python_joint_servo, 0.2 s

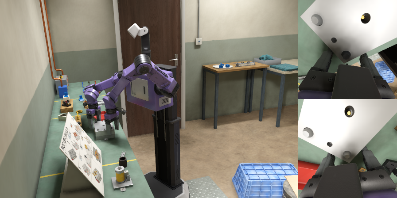R joints 62 44 113 118 -63 -126 1, 436 -135 45, 0 0 -100, 93 36 0, 74. L joints 135 7 42 116 -39 -51 17, 402 42 47, 0 1 -100, -93 -37 0, 74. Torso joints 733. Base. Camera 1205 1410 755, -60 -74 -31, -77 64 -4
right.servo_j([1.076, 0.774, 1.969, 2.064, -1.103, -2.195, 0.021])
right.gripper.move(0.074)
left.servo_j([2.360, 0.130, 0.729, 2.027, -0.681, -0.887, 0.291])
left.gripper.move(0.074)
torso.move(0.733)
base.move(0.000, 0.000, 0.000)

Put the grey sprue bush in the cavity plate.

right.servo_j([1.076, 0.776, 1.970, 2.063, -1.099, -2.193, 0.022])
left.servo_j([2.359, 0.131, 0.730, 2.027, -0.685, -0.885, 0.286])
